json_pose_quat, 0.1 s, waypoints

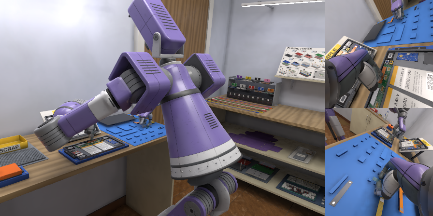R 497 -291 798, -5 -1 -100, 0 100 -1, 2, tips 17 35 106, 18 61 107, 7 43 74, -10 40 66. L 485 113 834, 0 0 -100, -71 70 0, 0, tips 21 -44 80, 18 -48 125, 7 -43 74, -10 -40 66. Base. Camera -536 728 1316, 64 -72 -25, -74 -67 5
{"right": {"position": [0.497, -0.291, 0.798], "rotation": [0.025, 0.002, -1.000, 0.003], "gripper": 0.002, "thumb": [0.017, 0.035, 0.106], "index": [0.018, 0.061, 0.107], "middle": [0.007, 0.043, 0.074], "ring": [-0.010, 0.040, 0.066]}, "left": {"position": [0.485, 0.113, 0.834], "rotation": [0.001, 0.384, -0.923, 0.001], "gripper": 0.000, "thumb": [0.021, -0.044, 0.080], "index": [0.018, -0.048, 0.125], "middle": [0.007, -0.043, 0.074], "ring": [-0.010, -0.040, 0.066]}, "base": [0.000, 0.000, 0.000]}

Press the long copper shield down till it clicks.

{"right": {"position": [0.498, -0.291, 0.797], "rotation": [0.025, 0.002, -1.000, 0.004], "gripper": 0.000, "index": [0.018, 0.058, 0.107], "ring": [-0.010, 0.040, 0.065]}, "left": {"rotation": [0.002, 0.384, -0.923, 0.001], "thumb": [0.022, -0.045, 0.081], "index": [0.016, -0.048, 0.124], "ring": [-0.009, -0.041, 0.066]}, "base": [0.000, 0.000, -0.001]}
